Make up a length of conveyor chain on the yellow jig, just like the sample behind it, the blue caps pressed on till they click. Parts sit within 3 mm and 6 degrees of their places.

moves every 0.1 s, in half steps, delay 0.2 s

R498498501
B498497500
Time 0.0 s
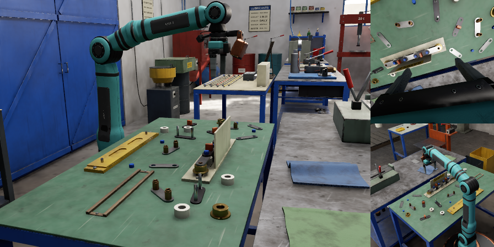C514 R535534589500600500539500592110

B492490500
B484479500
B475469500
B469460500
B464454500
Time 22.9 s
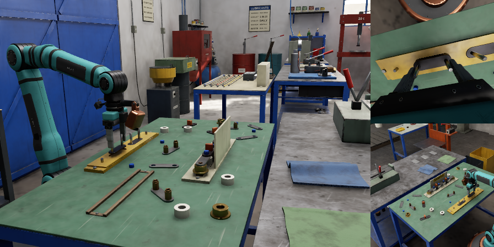C514 R437594561500600500531500595084

R498514501
R498506501
hold
hold
R498500501500500500511
hold
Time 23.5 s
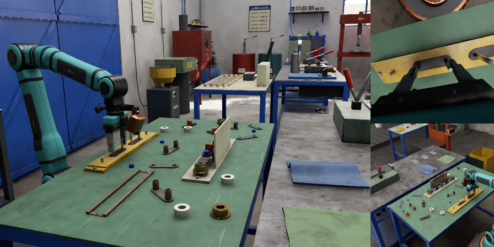C514 R437598561500600500530500595084

hold
hold
R498490501
R498472501
R499448498
R501424495500502500500
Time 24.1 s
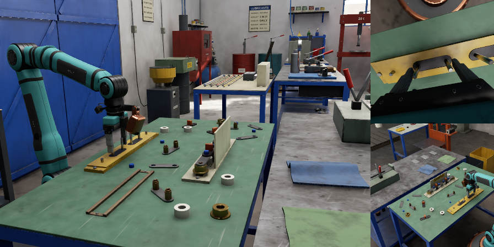C514 R437598561500600500530500595095

R515420473500506500500
R533432440500514500500
R550456410500522500460
R558476391500526500460
R559488386498526501460
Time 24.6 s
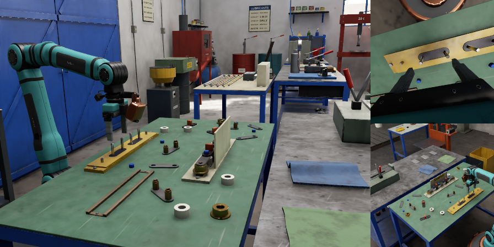C514 R439585557500600500533500594095

R558494384498526501500
R561498385498526501500
R561504385499528498500
R561508385499528498500
R559510386499528498500
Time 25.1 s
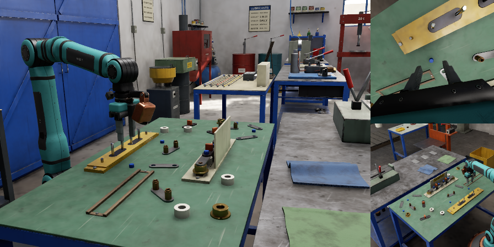C514 R452582534500600501551500586052

R559512386498526501500
R560514387498526501500
R560518387498526501500
R560520387497526499500
R561524389499526498500
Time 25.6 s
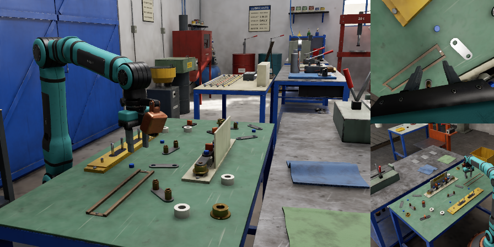C514 R466584509500600501567500574052

R559526390499526498500
R556528397500524500500
R550530410498522501500
R538528430498516501500
R524522454497512499500
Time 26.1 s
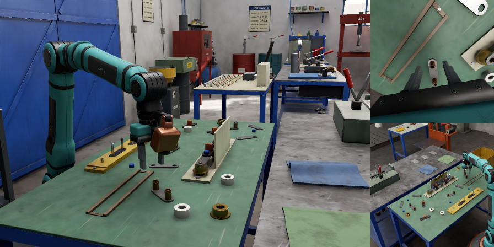C514 R479590485500600501580499560052

R513514474
hold
hold
hold
hold
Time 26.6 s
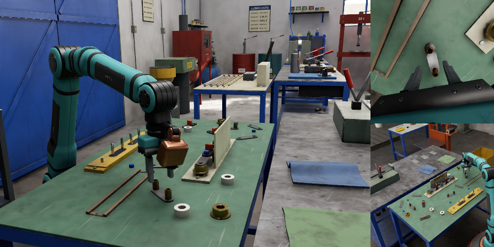C514 R484594475500600500585500553052

hold
hold
hold
R500496504
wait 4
R499512503
R499528503
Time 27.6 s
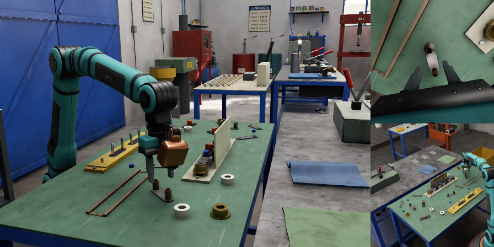C514 R485594475500600500585500553052

R499542503
R499546503
R499544503
R499536503
R499524503
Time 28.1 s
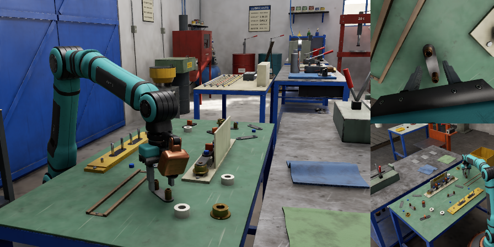C514 R485602475500600500585500553052

R499514503
hold
hold
R498498501500500500471
hold
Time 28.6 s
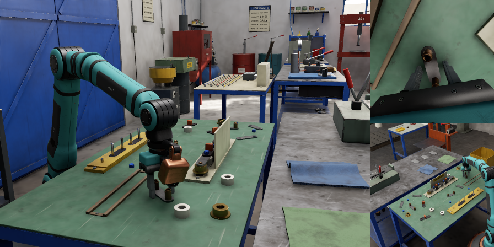C514 R485606475500600500585500553052

hold
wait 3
R493486511500504500500
R484472521500508500500
R467456544500516500500
R450448565500522500500
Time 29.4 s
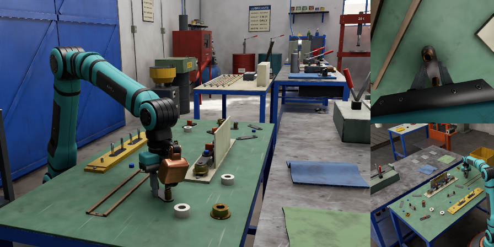C514 R484606476500600500585500552031

R434448586500530500500
R425450598500534500500
R420452606500536500500
R419456608500538500500
R417460609500538500500
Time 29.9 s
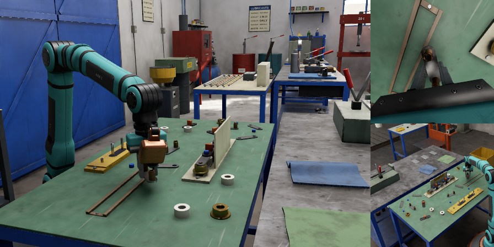C514 R472596490500600500594500535031

R417462609501540502500
R415464610501538502500
R415466610501538502500
R415470610500538500500
R415472610500540500500
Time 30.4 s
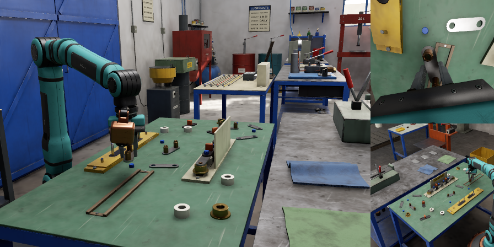C514 R455589513500600500600500507031

R415478610500540500500
R416484608501540502500
R427494594501534502500
R443504574501526502500
R466512545
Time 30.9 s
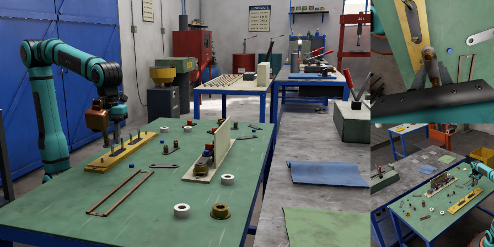C514 R437584536500600499598500478031

R484514521
R494510506502502499500
hold
hold
hold
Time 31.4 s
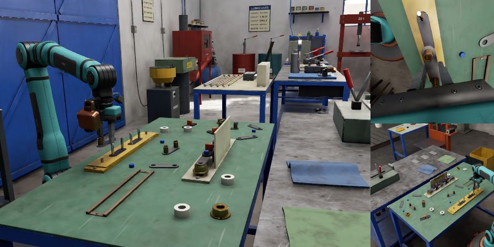C514 R431587543500600500595500469031

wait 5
R500508500
R501518502
R501528502
R499534503
R499540503
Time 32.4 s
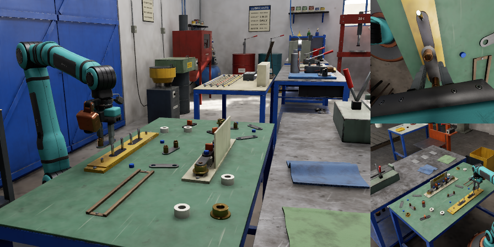C514 R431588543500600500595500469031

R498546501
R498544501
R498540501
R498528501
R498520501
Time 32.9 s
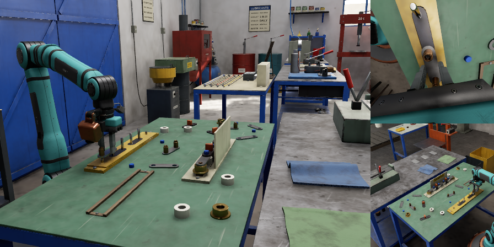C514 R431598543500600501595500469031

R498510501
hold
hold
R498498501
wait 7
R498496501500500500511
R498498501
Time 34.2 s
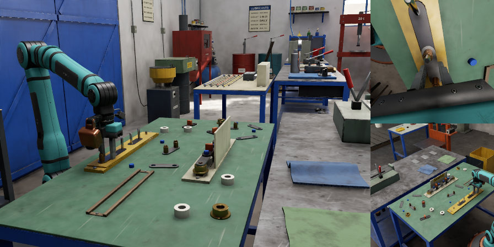C514 R431602543500600500595500469031

hold
R498490501
R498474501
R505450504
R515428510498502501510
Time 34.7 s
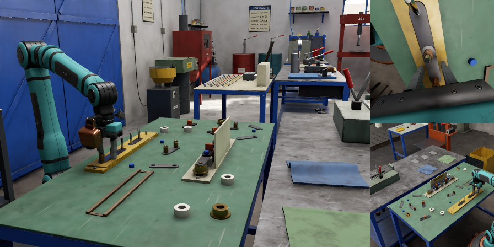C514 R431601543500600500595500469042

R538420522498504501500
R566426539500508500500
R590444550500510500500
R604462558502510499500
R611480561502510499500
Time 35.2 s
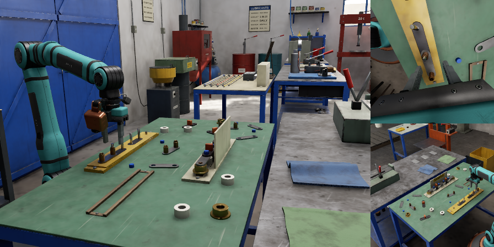C514 R438587547500600500594500466052

R613490565502512499500
R613502565502512499500
R613510565502512499500
R612520563502510499500
R610528564502510499500
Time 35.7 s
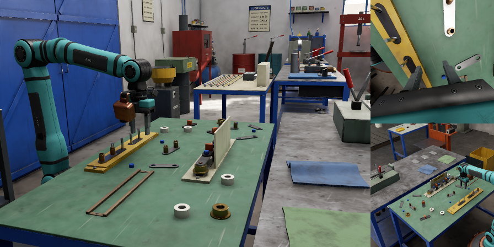C514 R462584560499600500591500459052

R602536557501510497500
R586542550501510497500
R562540536
R539532524
R520520511502502499500
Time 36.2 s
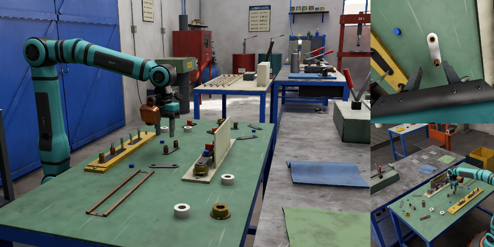C514 R482590572499600500588500453052

R507510505
hold
hold
hold
R498512501
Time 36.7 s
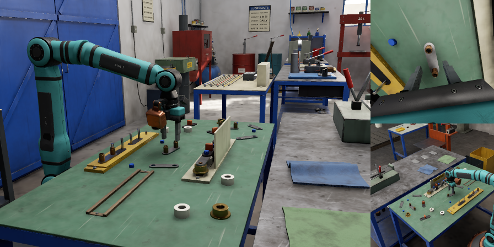C514 R487595575500600500587500451052

R498526501
R498542501
R498546501
R498544501
R498536501
R498524501
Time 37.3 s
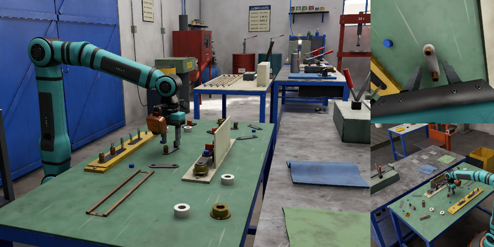C514 R487601575500600500587500451052

R498514501
hold
hold
R497498499
R497498499500500500470
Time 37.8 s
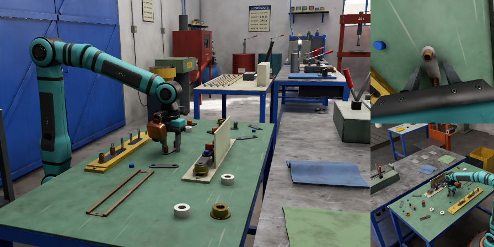C514 R487606575500600500587500451052

hold
hold
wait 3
R492484502
R480468502500498500500
R457450506499494498500
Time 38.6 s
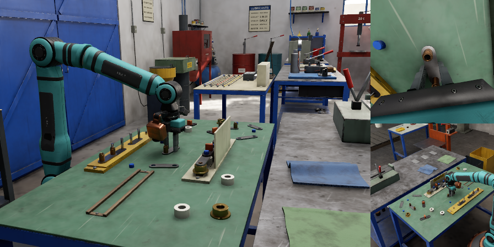C514 R487606575500600500587500451031

R434440505499492498500
R411436509500490500500
R395436509500488500500
R387440511499486503500
R382444512498484501500
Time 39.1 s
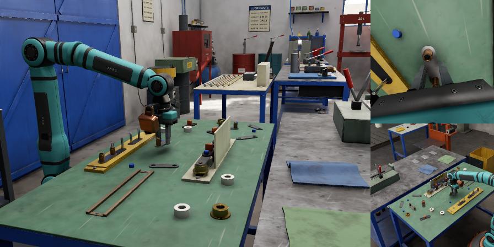C514 R478597576501600500589499454031

R381450513498484501500
R381458513500484500500
R396474511501486502500
R417492508501488502500
R450506505
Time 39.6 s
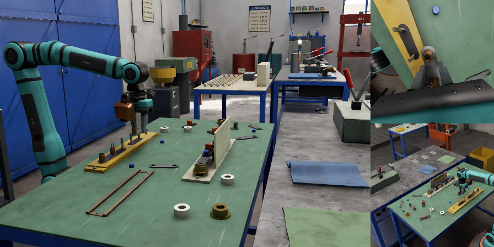C514 R453586578501600500593499464031

R476512502
hold
R498504501
R498500501
hold
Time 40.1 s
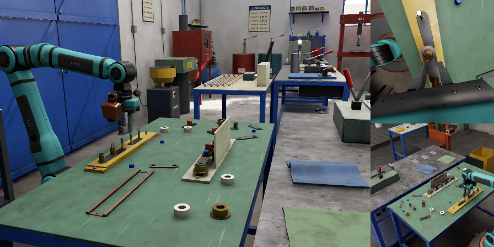C514 R443587579500600500595500469031

hold
R498506501
R499514503
R499516503
R499514503
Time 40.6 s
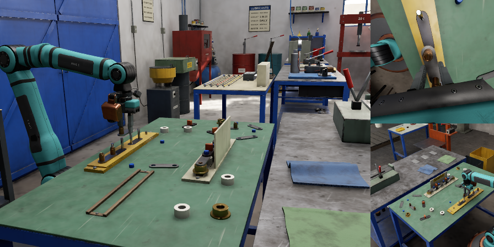C514 R443588579500600500595500469031

R498514501
R498522501
R498534501
R498542501
R498544501
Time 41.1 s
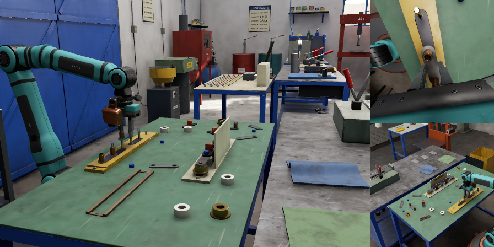C514 R443593579500600500595500469031

R498538501
R497530499
R498520501
hold
hold
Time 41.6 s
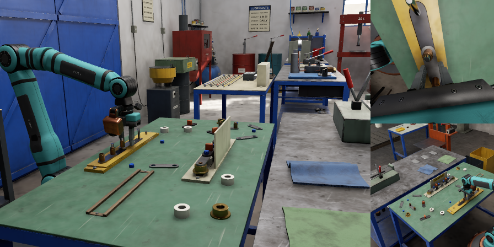C514 R443601579500600500595500469031

R498500501
hold
hold
R498496501
hold
hold
hold
R498498501500500500511
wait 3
R498492501
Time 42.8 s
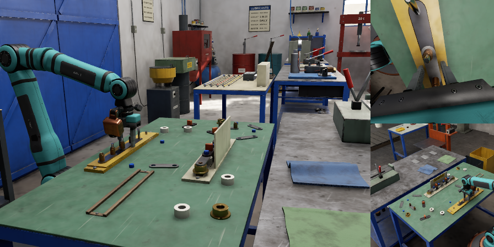C514 R443602579500600500595500469042

R498476501
R501456502499498498500
R509430508500496500500
R528418521500488500510
R556424542500478500500
R582440559500466500500
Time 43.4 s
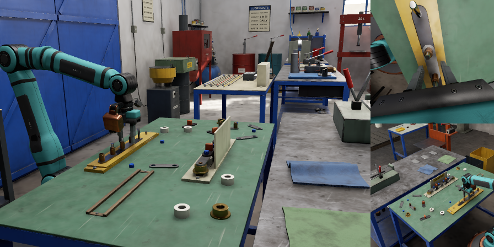C514 R443596579500600500595500470042

R598458571500460500500
R605470576500458500500
R609478578502458499500
R609484578502456499500
R610490580502456499500
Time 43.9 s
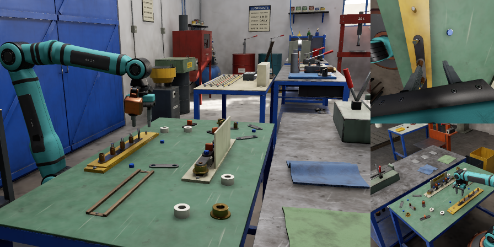C514 R459584591500600499600500492052

R610494580502456499500
R610496580502456499500
R609498578502456499500
R609502578502456499500
R611504577502456499500
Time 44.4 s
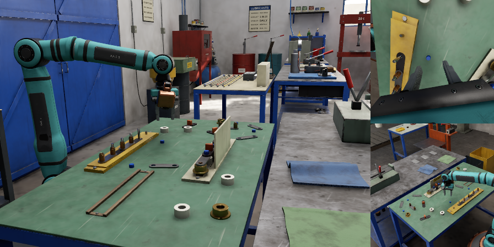C514 R483581608500600499597501524052

R612506579502456499500
R611508577502456499500
R609510578502456499500
R609512578502456499500
R609514578502456499500
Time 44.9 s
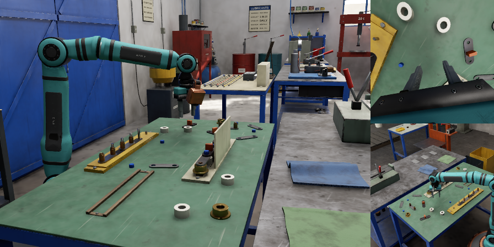C514 R506582625499600499584501554052

R608516577502458499500
R608520577502458499500
R607522575502458499500
R607526575501456497500
R602528571501458497500
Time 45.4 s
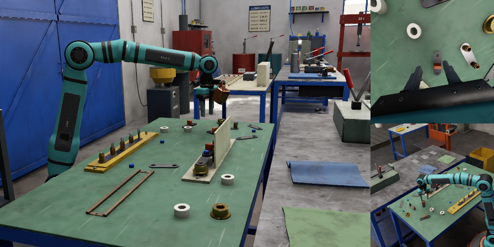C514 R527585640499600500566501575052

R589530564501464497500
R573530551502472499500
R549526534502480499500
R528518521502488499500
hold
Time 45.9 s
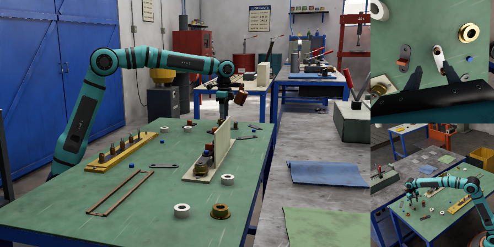C514 R550592656500600499539501592052

hold
R499498498500500500500
R499498498
hold
hold
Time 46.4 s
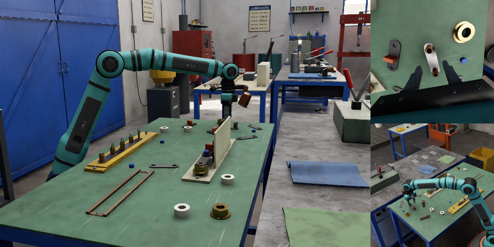C514 R554594659500600500534500594052

hold
hold
R496496498
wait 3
R497510499500498500500
R497526499
R498542501500496500500
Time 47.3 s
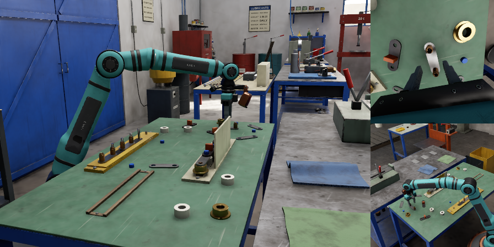C514 R554594659500600500534500594052

R498546501
R497542499
R497534499
R497522499
R497514499
